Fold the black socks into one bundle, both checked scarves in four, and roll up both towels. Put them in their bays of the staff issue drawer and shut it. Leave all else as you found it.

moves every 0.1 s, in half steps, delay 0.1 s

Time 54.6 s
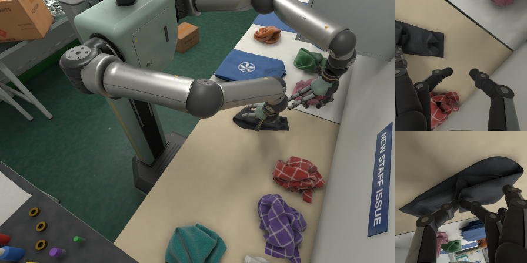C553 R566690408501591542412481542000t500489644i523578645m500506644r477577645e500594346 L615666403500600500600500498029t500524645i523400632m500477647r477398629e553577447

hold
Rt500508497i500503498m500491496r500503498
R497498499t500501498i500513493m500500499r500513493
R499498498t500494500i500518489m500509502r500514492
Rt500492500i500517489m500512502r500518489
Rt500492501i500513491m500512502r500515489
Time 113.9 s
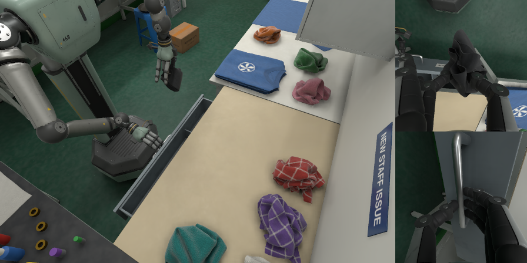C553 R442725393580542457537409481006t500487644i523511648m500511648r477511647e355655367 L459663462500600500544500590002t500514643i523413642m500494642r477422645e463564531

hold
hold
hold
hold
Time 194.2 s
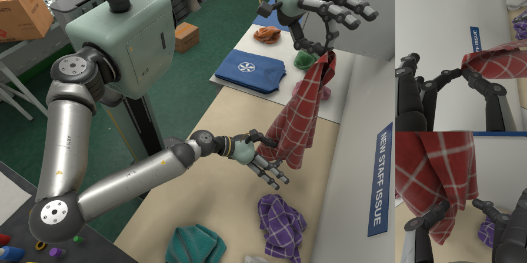C553 R557642336595531507507501400039t500471645i523601630m500528646r477601631e431605278 L563562349548543423478590536000t500511644i523423645m500494644r477423645e548547474

hold
Rm500499500r500502498
R497498504t500501500i500501499m500498500
Rt500505499i500499500m500493498r500501499
Rt500501500i500501499m500499500r500502498
R499498503t500503500m500496500r500502498
Rt500499501m500502501
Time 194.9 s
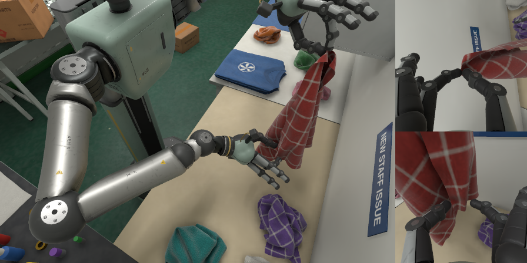C553 R556642337595531507507501400034t500473644i523599632m500524646r477600632e431605278 L563562349548543423478590536000t500511644i523423645m500494644r477423645e548547474

R499498503t500500501m500500501
Rt500505499i500501499m500492498r500502499
R497498504t500502500i500502498m500499500r500503497
Rm500498500
Rt500504499i500502498m500495499r500499500
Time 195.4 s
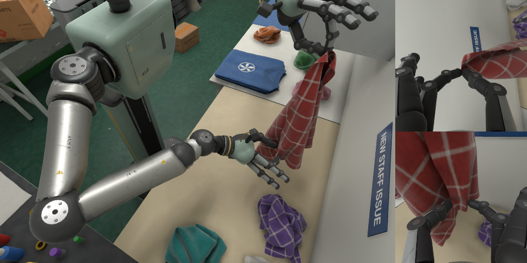C553 R556642337595531507507501400028t500475645i523599632m500521646r477601631e431605278 L563562349548543423478590536000t500511644i523423645m500494644r477423645e548547474

R499498503t500501500i500503497m500499500r500501499
hold
R498498505t500505499i500502498m500493498r500499501
Rt500510497i500499501m500485495r500495504
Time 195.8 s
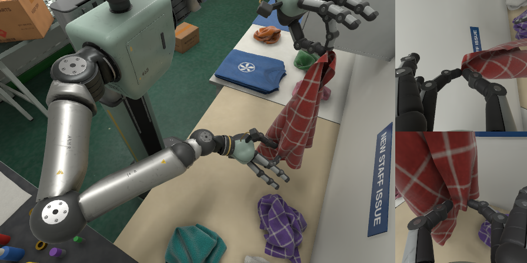C553 R556642337595531507507501400025t500476644i523599633m500519646r477602629e431605278 L563562349548543423478590536000t500511644i523423645m500494644r477423645e548547474

Rt500512496i500496503m500483494r500494505
R498498501t500510497i500494504r500494505
Rt500506499i500494505m500495499r500494505
Rt500502501i500493504m500501502r500493505
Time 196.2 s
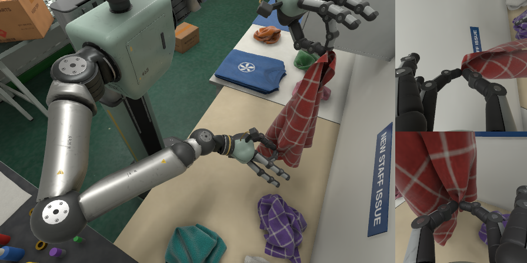C553 R556642337595531507507501400000t500486641i523593637m500504641r477596635e431605278 L563562349548543423478590536000t500511644i523423645m500494644r477423645e548547474

R499498503i500493504r500493504
R498498505i500494504r500493504
Rt500504499i500493504m500496499r500493504
Rt500503500m500497500r500493504
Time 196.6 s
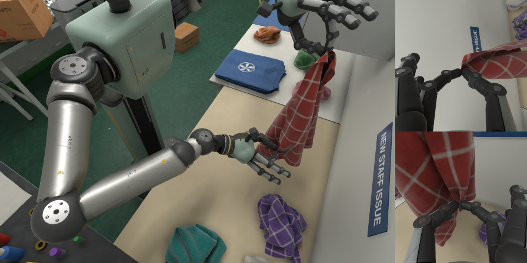C553 R556642338595531507507501400001t500487643i523586641m500506643r477587640e432605278 L563562349548543423478590536000t500511644i523423645m500494644r477423645e548547474

Ri500497501r500493504
R499500503t500507498i500498500m500491497
Rt500508497i500498501m500490496r500497502
R498498505t500512495i500498501m500485492r500498501
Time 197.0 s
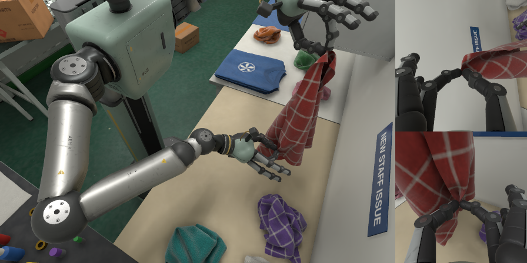C553 R556642338595531507507501400000t500488643i523581644m500505644r477580644e432605278 L563562349548543423478590536000t500511644i523423645m500494644r477423645e548547474

Rt500513495i500498501m500484492
Rt500519491m500475485
R497498504t500520490m500473483
Rt500521489i500499500m500472482r500499500
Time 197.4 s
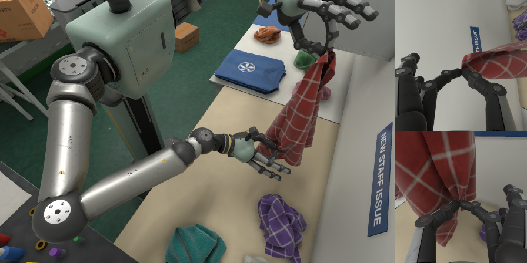C553 R556642338595531507507501400000t500489644i523579645m500505644r477579645e432605278 L563562349548543423478590536000t500511644i523423645m500494644r477423645e548547474

hold
hold
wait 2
R498498501497500499500
R489490492488494502500 L500500513501502502500
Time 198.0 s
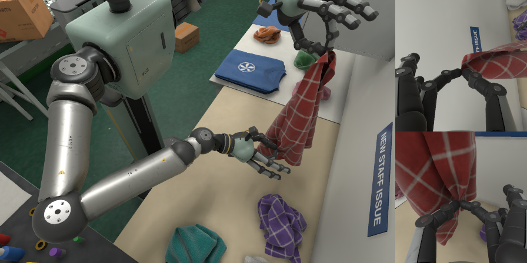C553 R556642338595531507507501400000t500489644i523578645m500505644r477578645e432605278 L563562349548543423478590536000t500511644i523423645m500494644r477423645e548547474

R478480484480486504500 L501504524504502503500
R472474481475482504500 L501506531505502502500
R471474479472482503500 L499506532506504503500
R473474483472482503500 L501508531506504503500
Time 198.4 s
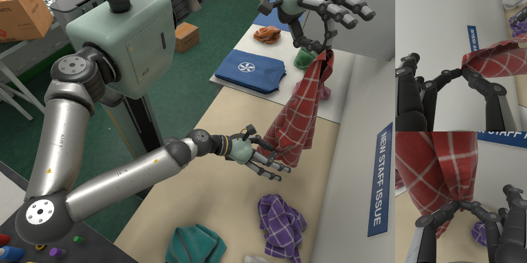C553 R553639335594534511516488402000t500489644i523578645m500505644r477578645e426600277 L564563353546545424477589539000t500511644i523423645m500494644r477423645e548549477

R475472484473482505500 L503510532506504503500
R476470485475482504500 L503512535506504503500
R476470488475482504500 L501512536505502504500
R477470490473482505500 L500512534505502504500e497508529
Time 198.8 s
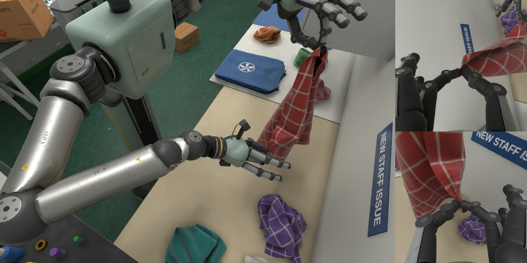C553 R547633331591539516529469409000t500489644i523578645m500505644r477578645e418595276 L565565359543550424476587544000t500511644i523423645m500494644r477423645e548551483

R477468492472482503500 L501512536506504503500
R479468495474484502500e488474499 L499512537506504503500
R481468499475484504500e494470501 L499514537506502503500
R481466503473482505500 L500516538506502503500
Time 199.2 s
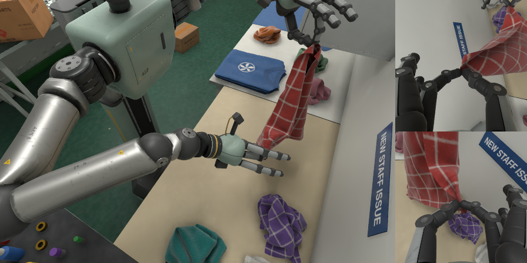C553 R542627329588544519541453422000t500489644i523578645m500505644r477578645e413590276 L565568367539554426475584548000t500511644i523423645m500494644r477423645e547553489

R482466505473482505500 L500516538506504503500
R483466507473482505500 L500514538505504502500
R485466510475482504500 L500516538505504502500
R485462510474482502500 L498518539506504503500
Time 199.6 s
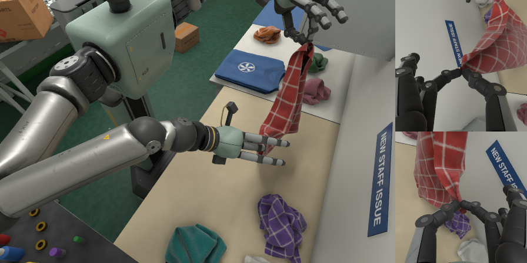C553 R538620330583551521552440439000t500489644i523578645m500505644r477578645e412584276 L565572375537558427474581552000t500511644i523423645m500494644r477423645e546556496

R485462510472484503500 L497520542506502503500
R483460511473484505500 L497520545506502503500
R484460513475482504500 L496520543506504503500
R483458511475482504500 L496524543506504503500
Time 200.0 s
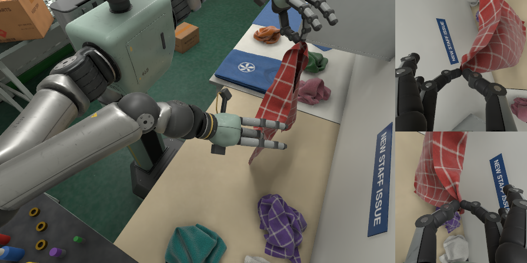C553 R535613332579557521561431460000t500489644i523578645m500505644r477578645e414579277 L565577383534562429474578556000t500511644i523423645m500494644r477423645e545559503

R483456511472482503500 L497526545506504503500
R481456512472482503500 L496526548506504503500e485518540
R481456512473484505500 L494526548506502503500
R480456513473484505500e515456510 L493526547505502502500
